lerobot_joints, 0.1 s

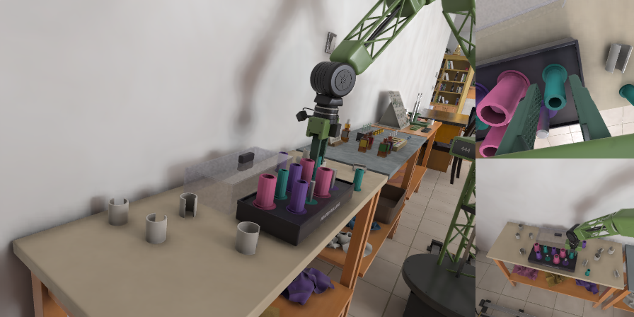R joints -2 51 89 0 40 58, 955 31 80, 0 0 -100, -83 -56 0, 38. Torso joints 654. Base. Camera 1486 743 332, -36 -89 -29, -93 34 11
{"j1.pos": -2.0, "j2.pos": 51.5, "j3.pos": 89.1, "j4.pos": -0.2, "j5.pos": 39.7, "j6.pos": 58.3, "grip.pos": 36, "t1.pos": 653.7, "forward.pos": 0.0, "left.pos": 0.0, "turn_left.pos": 0.0}

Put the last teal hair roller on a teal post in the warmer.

{"j1.pos": -2.0, "j2.pos": 50.9, "j3.pos": 89.0, "j4.pos": -0.2, "j5.pos": 40.4, "j6.pos": 58.3, "grip.pos": 36, "t1.pos": 653.8, "forward.pos": 0.2, "left.pos": 0.1, "turn_left.pos": 0.0}
